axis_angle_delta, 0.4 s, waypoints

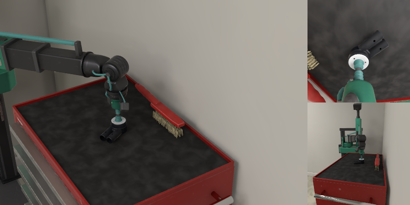R 689 373 39, 0 0 -100, 0 -100 0, 0. Camera 1940 -275 985, -72 45 -53, 54 84 -1

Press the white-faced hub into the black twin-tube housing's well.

position: 0.0 0.0 -2.0; rotation: -0.47 0.88 0.01 0.2
